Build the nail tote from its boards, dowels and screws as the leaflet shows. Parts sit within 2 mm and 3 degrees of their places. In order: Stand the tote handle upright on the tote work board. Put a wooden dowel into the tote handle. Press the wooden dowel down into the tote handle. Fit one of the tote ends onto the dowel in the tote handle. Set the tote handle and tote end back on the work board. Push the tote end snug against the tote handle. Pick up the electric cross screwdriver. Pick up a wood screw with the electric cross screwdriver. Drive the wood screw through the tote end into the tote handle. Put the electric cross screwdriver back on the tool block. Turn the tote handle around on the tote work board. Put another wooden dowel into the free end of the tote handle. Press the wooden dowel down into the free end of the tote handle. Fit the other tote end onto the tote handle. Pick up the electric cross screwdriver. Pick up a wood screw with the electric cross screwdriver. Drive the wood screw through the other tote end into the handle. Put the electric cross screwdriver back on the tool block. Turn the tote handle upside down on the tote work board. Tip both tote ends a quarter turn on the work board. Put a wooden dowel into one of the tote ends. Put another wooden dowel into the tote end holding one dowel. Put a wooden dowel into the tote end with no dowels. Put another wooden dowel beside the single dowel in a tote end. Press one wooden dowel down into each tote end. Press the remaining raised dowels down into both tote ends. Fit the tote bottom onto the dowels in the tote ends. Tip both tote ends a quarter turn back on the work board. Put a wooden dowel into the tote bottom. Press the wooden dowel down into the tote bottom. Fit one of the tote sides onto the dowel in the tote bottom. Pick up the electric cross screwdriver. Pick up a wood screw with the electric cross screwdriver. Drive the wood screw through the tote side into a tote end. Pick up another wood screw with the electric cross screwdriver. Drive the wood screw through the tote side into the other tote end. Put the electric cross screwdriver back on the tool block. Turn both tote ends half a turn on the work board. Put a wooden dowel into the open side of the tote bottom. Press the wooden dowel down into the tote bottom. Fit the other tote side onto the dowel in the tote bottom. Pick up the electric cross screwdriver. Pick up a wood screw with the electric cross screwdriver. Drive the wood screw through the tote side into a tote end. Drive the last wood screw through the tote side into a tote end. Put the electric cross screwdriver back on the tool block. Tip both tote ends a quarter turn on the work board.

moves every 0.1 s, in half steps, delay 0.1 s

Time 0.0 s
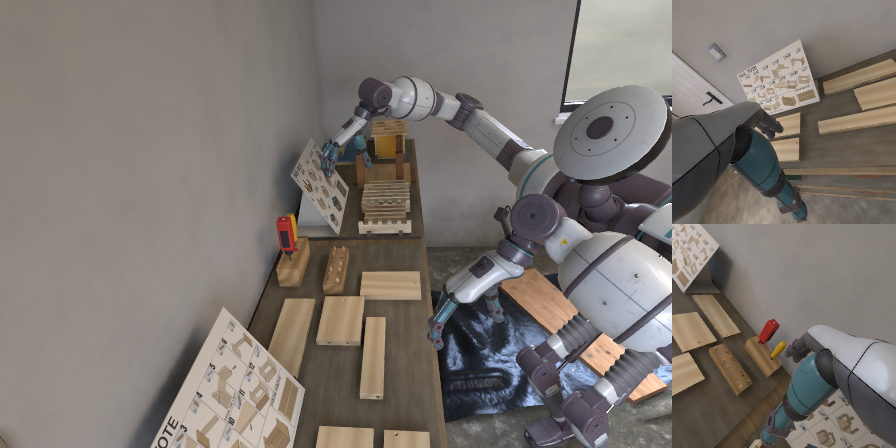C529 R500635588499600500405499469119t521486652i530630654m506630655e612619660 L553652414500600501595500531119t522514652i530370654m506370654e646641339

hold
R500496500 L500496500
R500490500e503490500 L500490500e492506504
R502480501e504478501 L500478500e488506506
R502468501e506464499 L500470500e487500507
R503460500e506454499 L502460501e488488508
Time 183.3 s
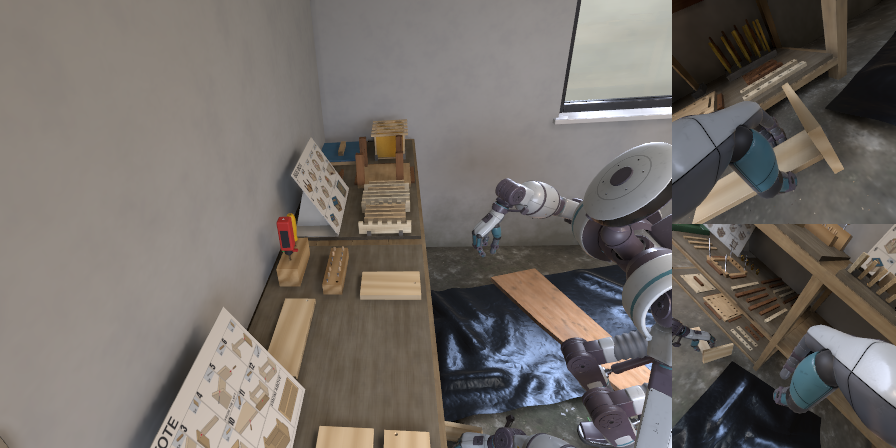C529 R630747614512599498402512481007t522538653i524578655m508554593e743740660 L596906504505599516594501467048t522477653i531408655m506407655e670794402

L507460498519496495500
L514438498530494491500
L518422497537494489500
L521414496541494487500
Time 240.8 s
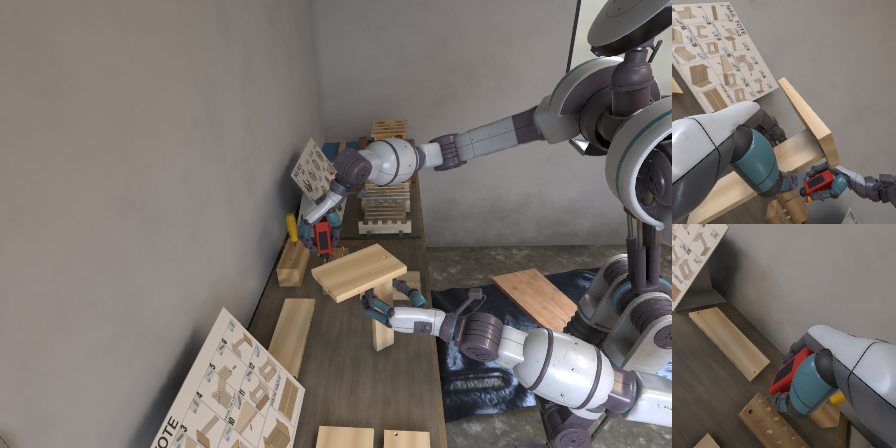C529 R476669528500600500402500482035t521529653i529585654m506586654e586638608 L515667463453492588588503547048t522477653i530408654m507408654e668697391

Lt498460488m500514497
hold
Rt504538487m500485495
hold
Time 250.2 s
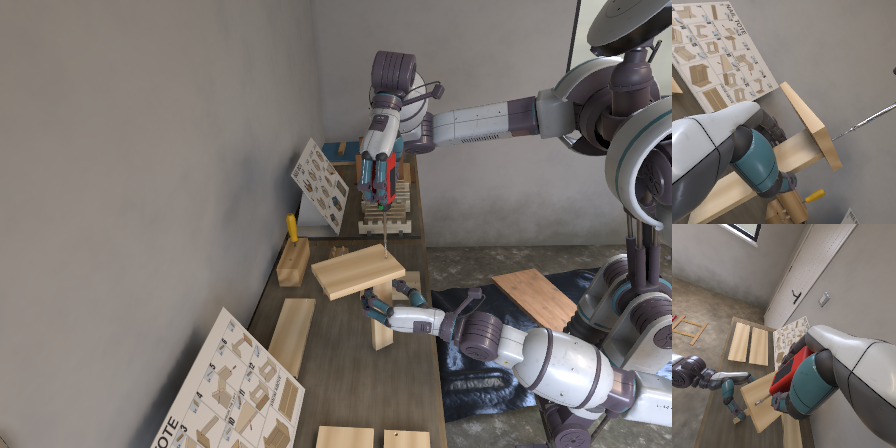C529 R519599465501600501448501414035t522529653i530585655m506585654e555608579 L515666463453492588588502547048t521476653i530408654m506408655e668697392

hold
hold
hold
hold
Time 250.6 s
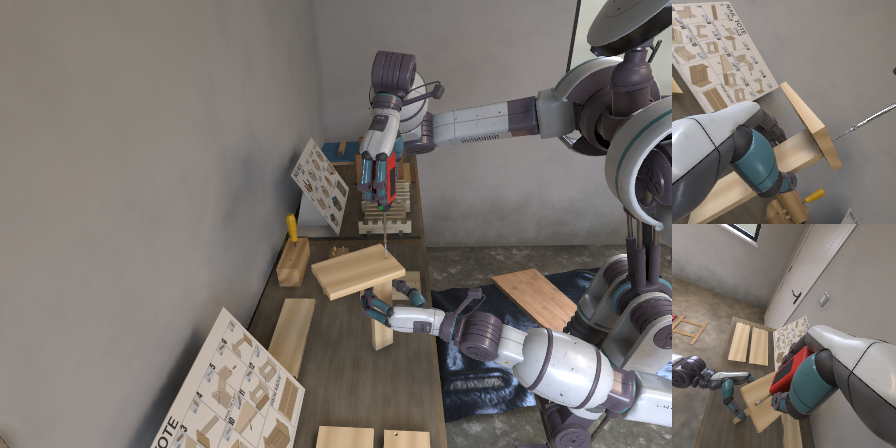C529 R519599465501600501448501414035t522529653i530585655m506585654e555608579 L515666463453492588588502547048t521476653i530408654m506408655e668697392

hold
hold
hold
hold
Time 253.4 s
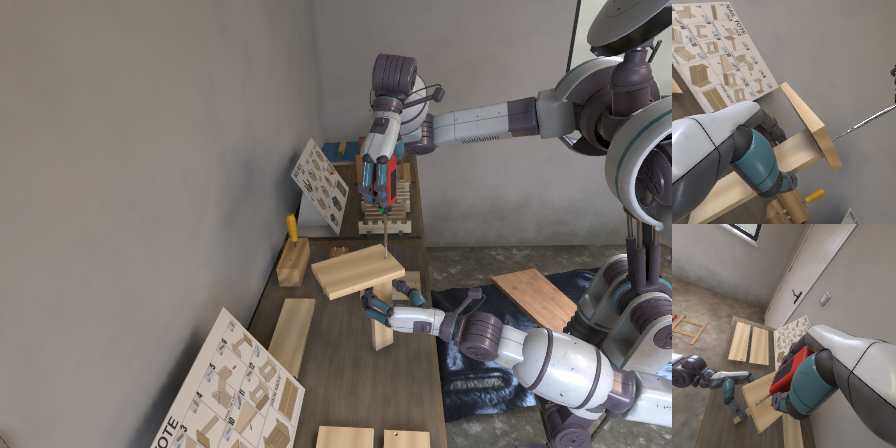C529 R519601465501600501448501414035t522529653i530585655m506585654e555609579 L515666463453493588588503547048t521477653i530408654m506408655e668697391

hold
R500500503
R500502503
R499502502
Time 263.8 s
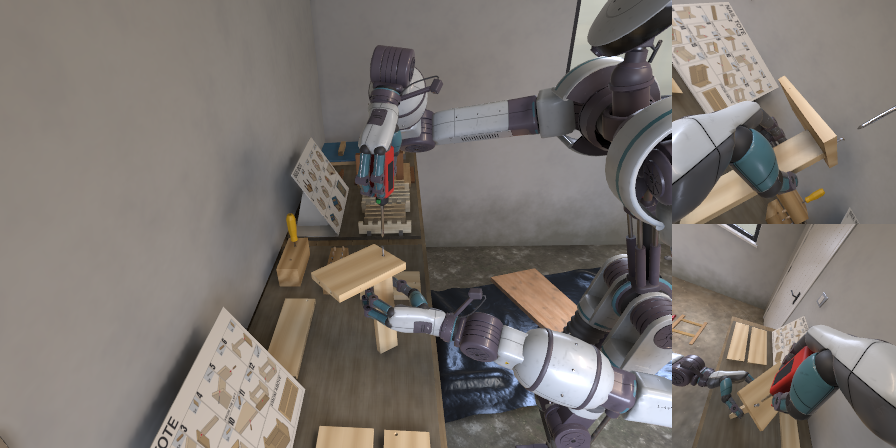C529 R518597467501600501448501414035t521529653i529584654m505585654e555607580 L515666463453492588588503547048t522477653i529408654m506409654e668697391

L500508497500500500500
L501508496
L504508495
L505508494499500502500
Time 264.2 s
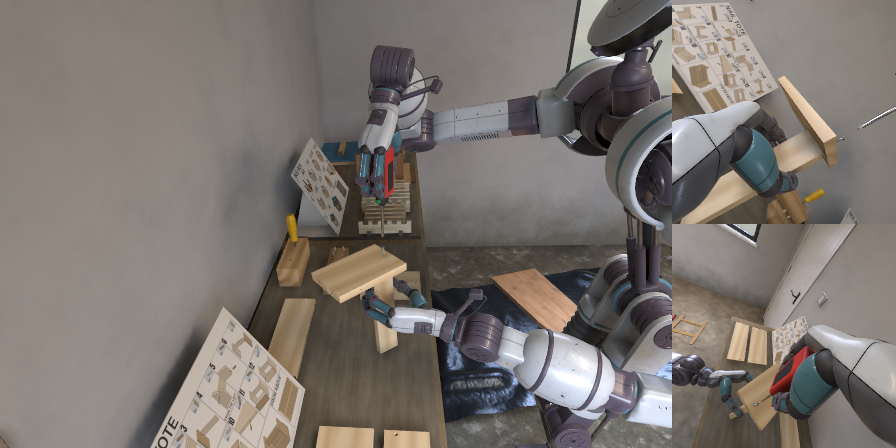C529 R518597467501600501448501414035t521529653i529584654m505585654e555607580 L515666462453492588588503547048t522477653i529408654m506409654e668697390

L506508492
L505508494
L504508495
L503508497499500502500t498459488i500529492
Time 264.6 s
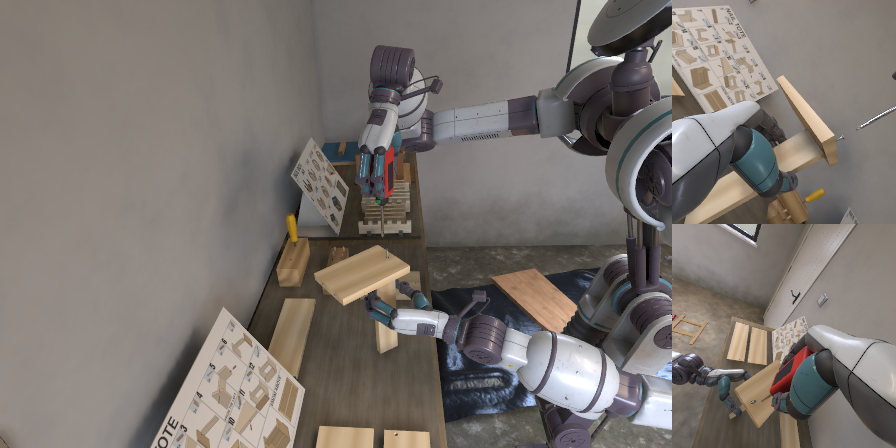C529 R518597467501600501448501414035t521529653i529584654m505585654e555607580 L517667461453492588588504547048t522477653i529408654m506408654e670696388

L503508497
hold
hold
hold
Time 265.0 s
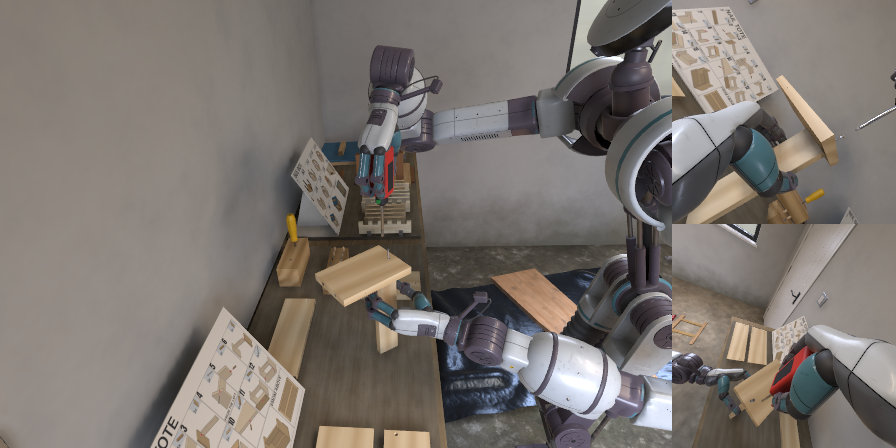C529 R518597467501600501448501414035t521529653i529584654m505585654e555607580 L517667460453492588588505547048t522477653i530408654m506408654e670696387

hold
hold
hold
hold
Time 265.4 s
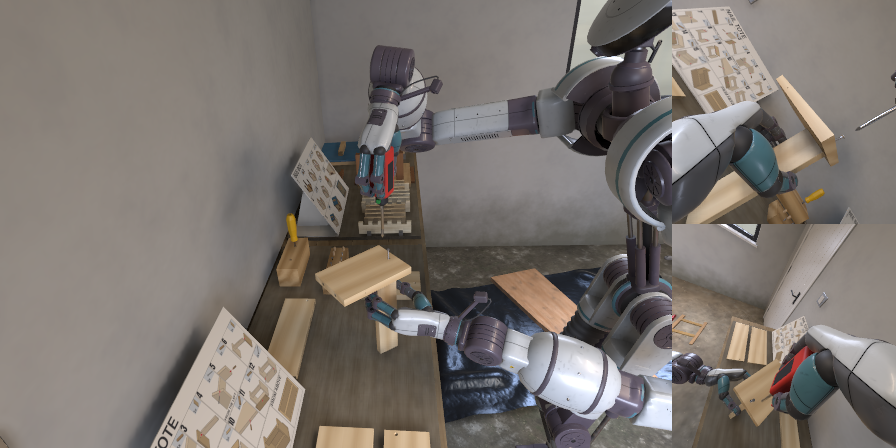C529 R518597467501600501448501414035t521529653i529584654m505585654e555607580 L517667460453492588588505547048t522477653i530408654m506408654e670696387

hold
hold
hold
hold
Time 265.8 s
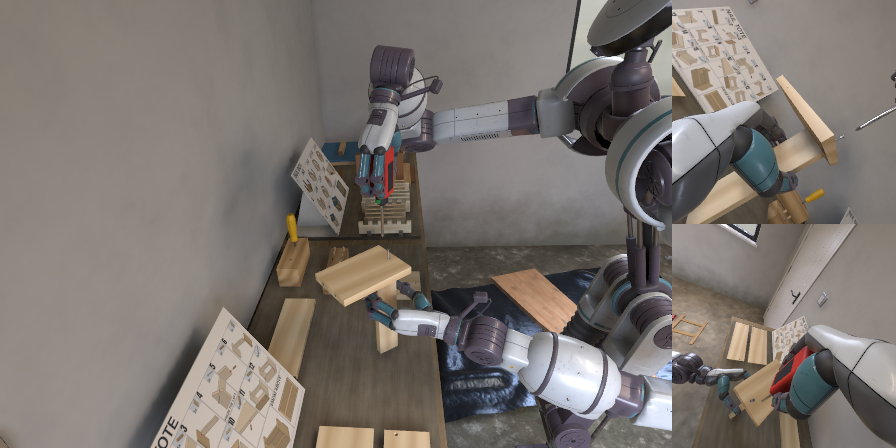C529 R518597467501600501448501414035t521529653i529584654m505585654e555607580 L517667460453492588588505547048t522477653i530408654m506408654e670696387

hold
hold
hold
hold
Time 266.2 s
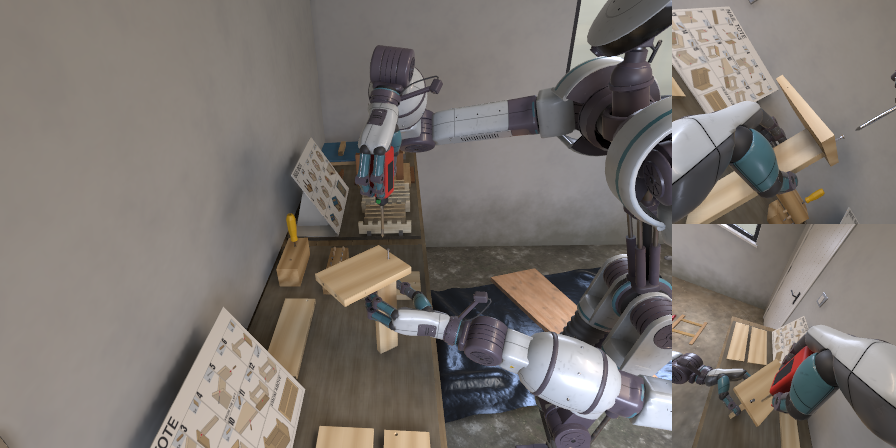C529 R518597467501600501448501414035t521529653i529584654m505585654e555607580 L517667460453492588588505547048t522477653i530408654m506408654e670696387

Rt501538487i501472490
hold
hold
hold
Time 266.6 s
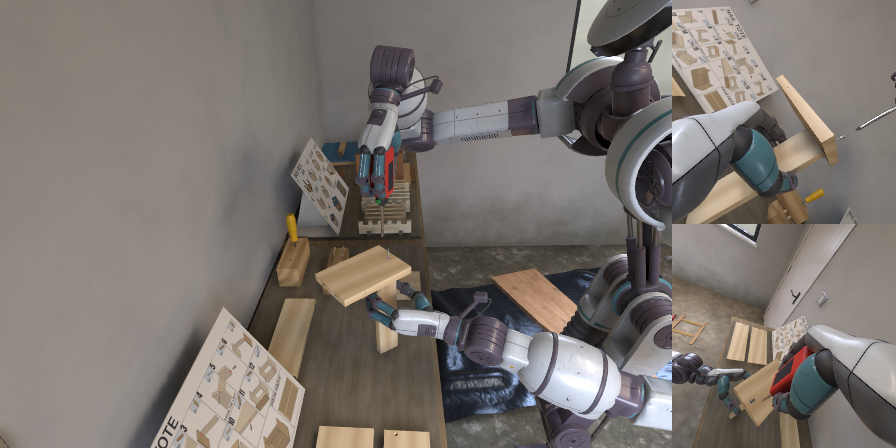C529 R518597467501600501448501414035t520529653i530584654m505586654e555607580 L517667460453492588588505547048t522477653i530408654m506408654e670696387

hold
hold
hold
hold
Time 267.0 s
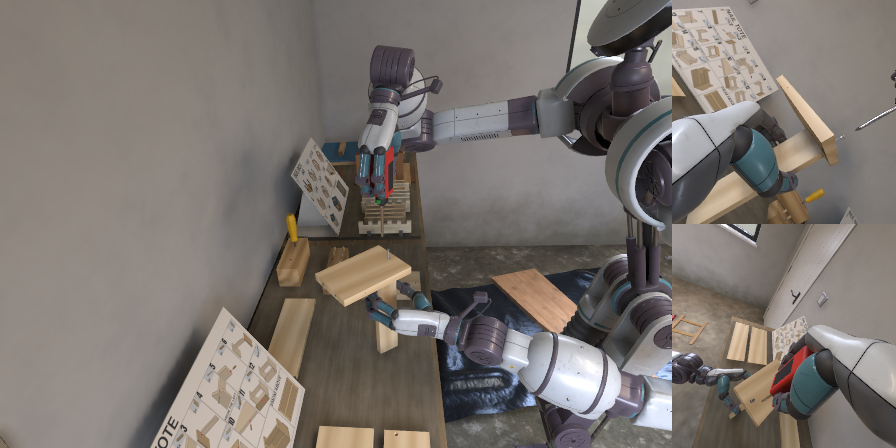C529 R518597467501600501448501414035t520529653i530584654m505586654e555607580 L517667460453492588588505547048t522477653i530408654m506408654e670696387

hold
Rt503538487i499473490
hold
hold
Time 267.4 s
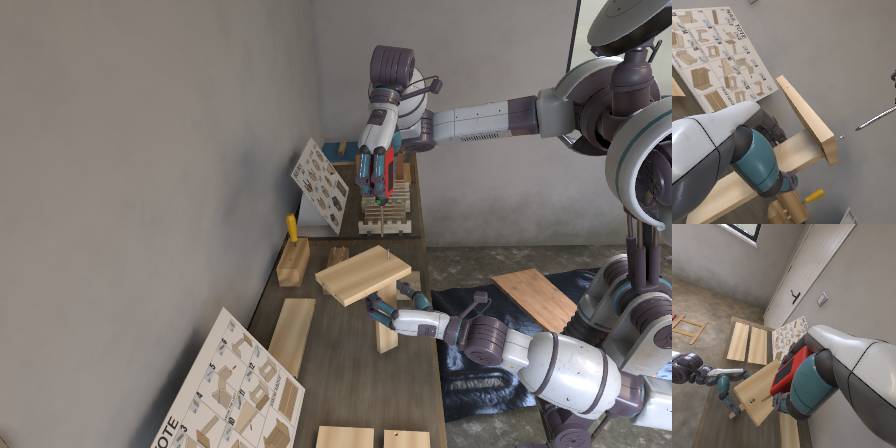C529 R518597467501600501448501414035t520529653i530584654m505586654e555607580 L517667460453492588588505547048t522477653i530408654m506408654e670696387

hold
hold
hold
R493500487
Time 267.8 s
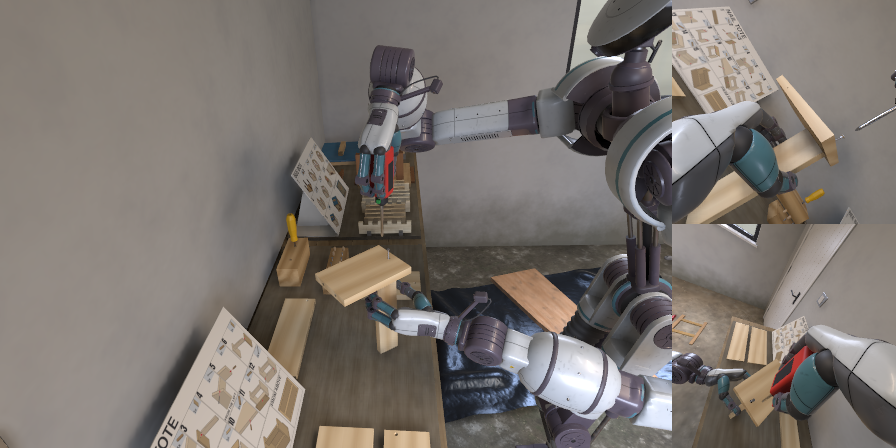C529 R518597467501600501448501414035t520529653i529584654m505586654e555607580 L517667460453492588588505547048t522477653i530408654m506408654e670696387

R487502472
R478506454t504538487
R470508442
R469510434
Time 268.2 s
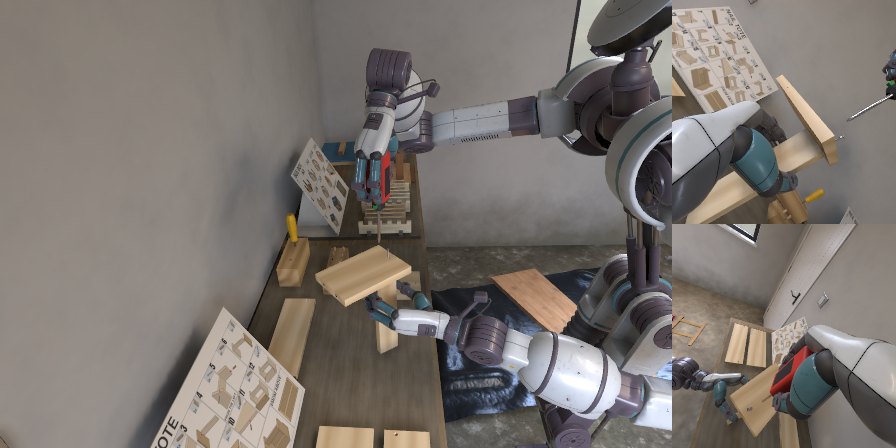C529 R515598461501600501448501414035t520529653i529584654m505586654e553606576 L517667461453492588588505547048t522477653i530408654m506408654e670696387

R469508434
R470508435497500500500
R469508437
R467510435
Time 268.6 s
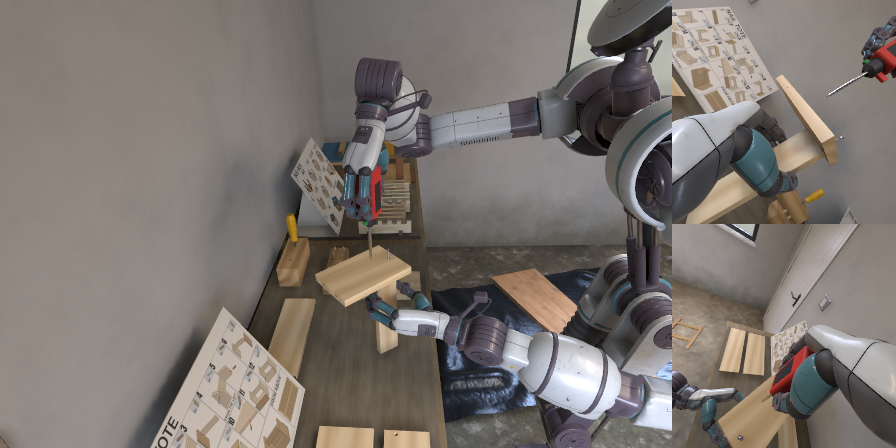C529 R509600448502600501449501414035t520529653i529584654m505586654e549605564 L517667460453492588588505547048t522477653i530408654m506408654e670696387

R467508435
R470508435
R472510439500500500500
R479514455
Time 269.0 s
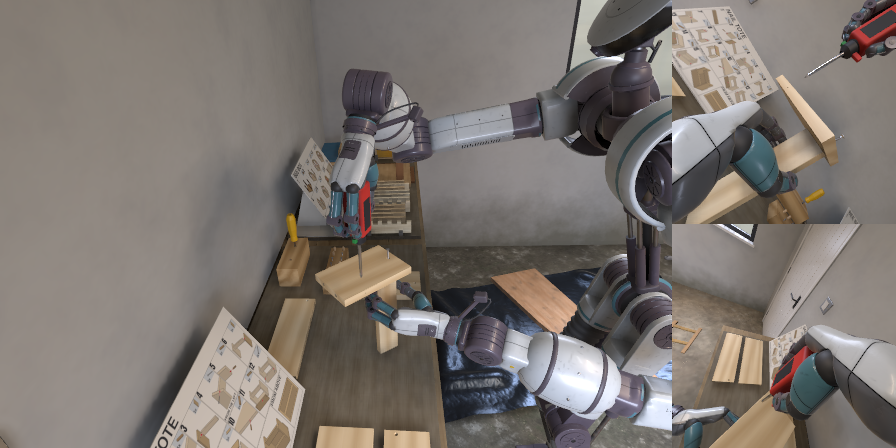C529 R503602435502600501449501414035t520529653i529584654m505586654e546604552 L517667460453492588588505547048t522477653i530408654m506408654e670696387

R486522473
R493528492
R498532499
R499532502
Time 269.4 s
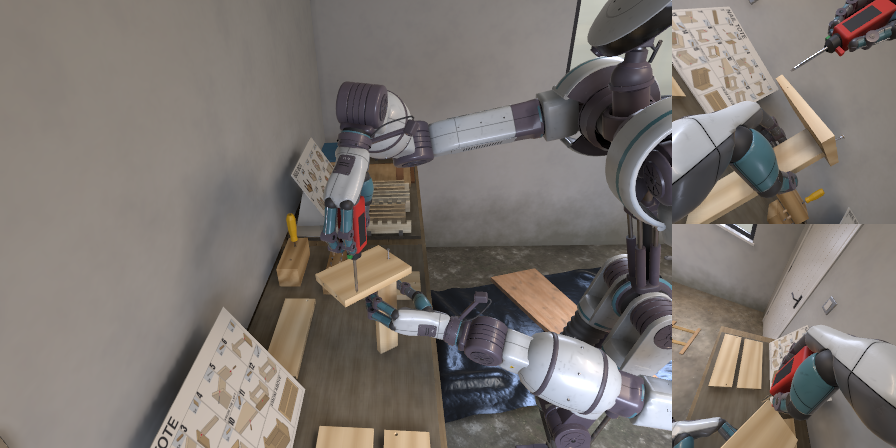C529 R501607430502600501449502414035t520529653i529584654m505586654e546605547 L517667460453492588588505547048t522477653i530408654m506408654e670696387

R500530500
R499524502
R496518505t505538487 Lt497459488
R494508508
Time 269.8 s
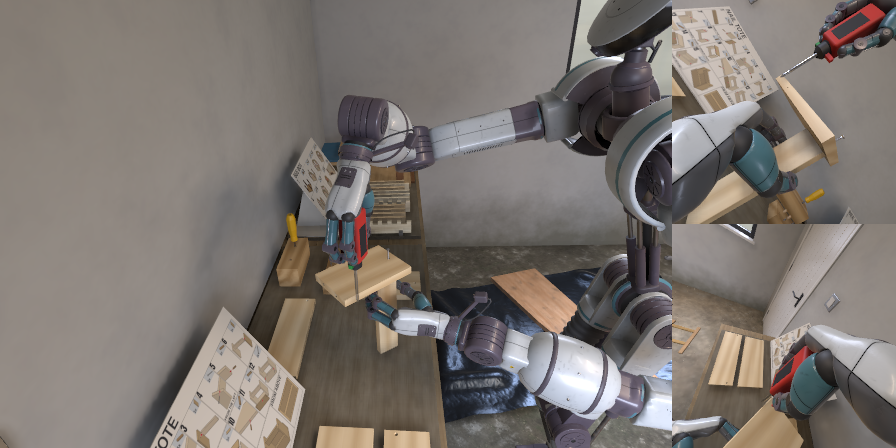C529 R501613430502600501449501414035t520529653i529584654m505586654e547609548 L517667460453492588588505547048t522477653i530408654m506408654e670696387

R494502508
R495498506
R496498505
R497498503
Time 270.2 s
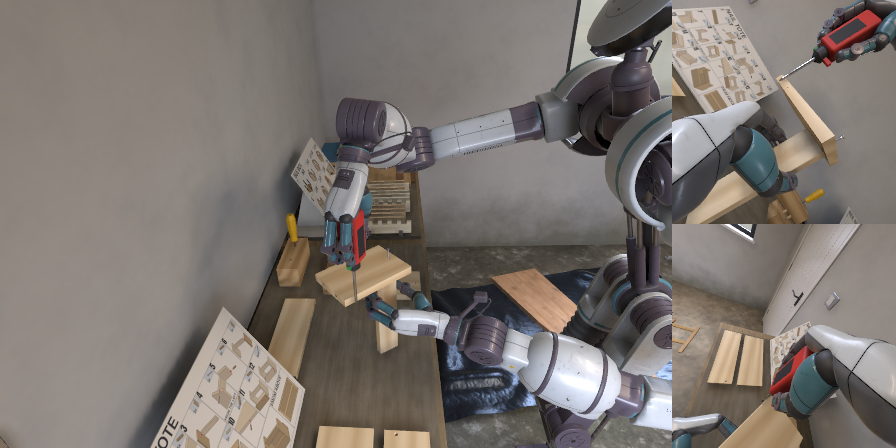C529 R500614432502600500449501414035t521529653i529584654m505585654e547610549 L517667460453492588588505547048t522477653i530408654m506408654e670696387

R497498503
R497498503
R496498505
Re499496507
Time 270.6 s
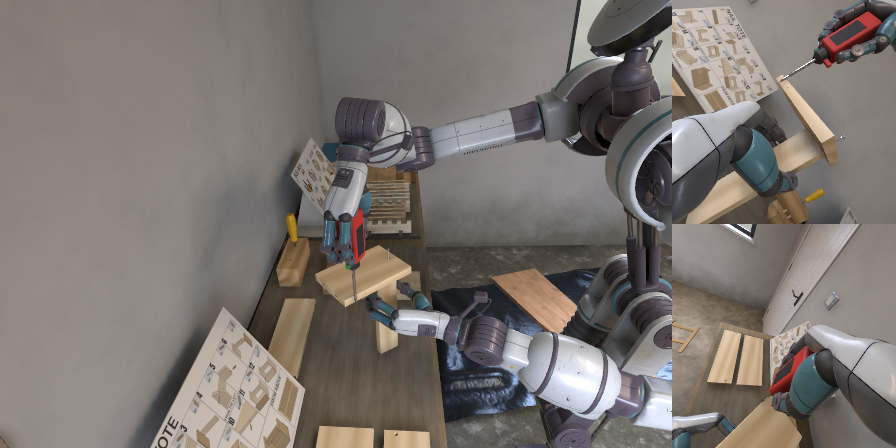C529 R499614432502600500449501414035t521529653i529584654m505585654e547610549 L517667460453492588588505547048t522477653i530408654m506408654e670696387

R497500503
R497498503
R497498503
R497498503
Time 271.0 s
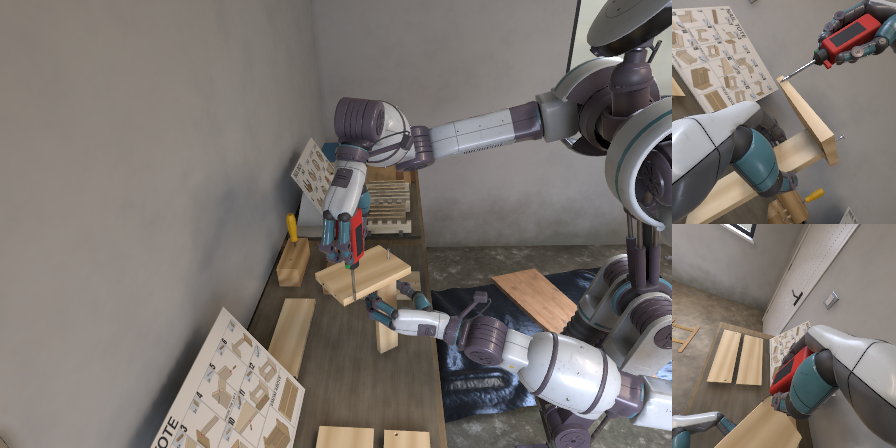C529 R499614433502600500449501414035t521529653i529584654m505585654e547610550 L517667461453492588588505547048t522477653i530408654m506408654e670696387

hold
hold
hold
hold
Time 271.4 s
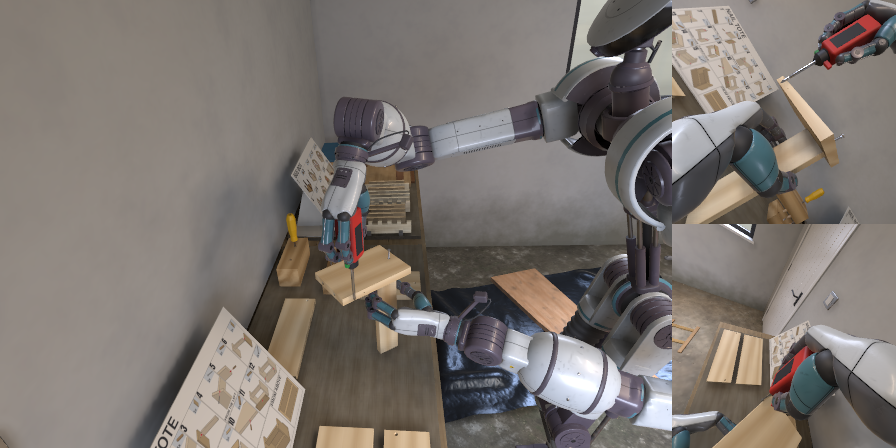C529 R499614433502600500449501414035t521529653i529584654m505585654e547610551 L517667461453492588588505547048t522477653i530408654m506408654e670696387

hold
hold
hold
hold
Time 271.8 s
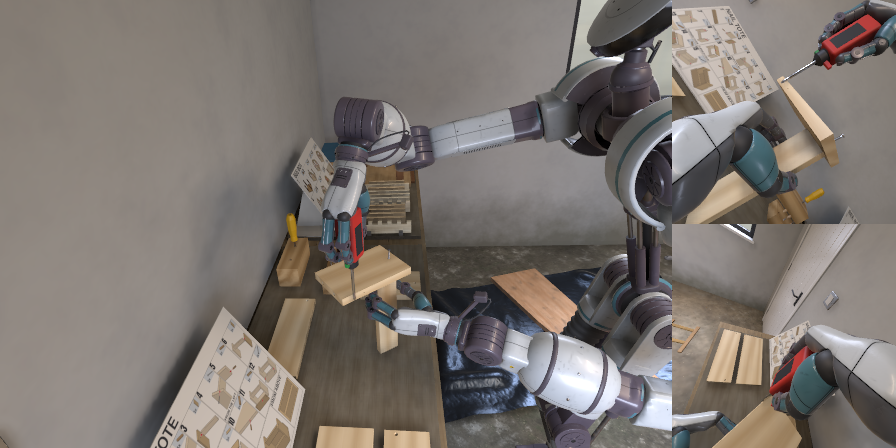C529 R499614433502600500449501414035t521529653i529584654m505585654e547610551 L517667461453492588588505547048t522477653i530408654m506408654e670696387

hold
hold
hold
hold
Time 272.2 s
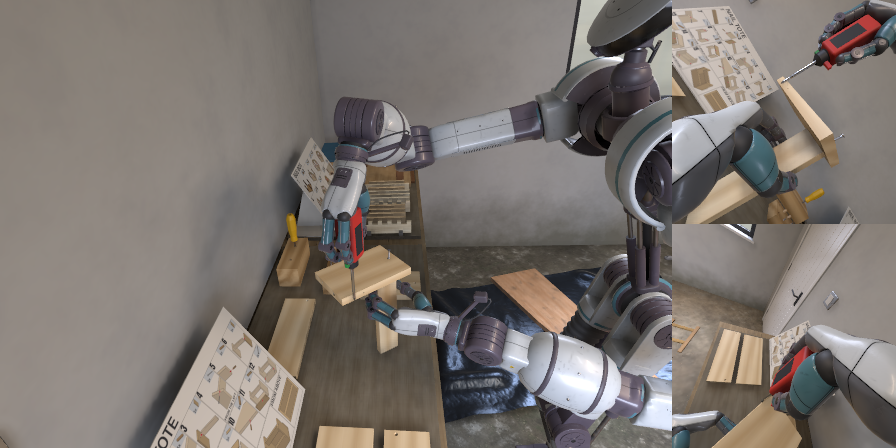C529 R499614433502600500449501414035t521529653i529584654m505585654e547610551 L517667460453492588588505547048t522477653i530408654m506408654e670696387

hold
hold
hold
hold
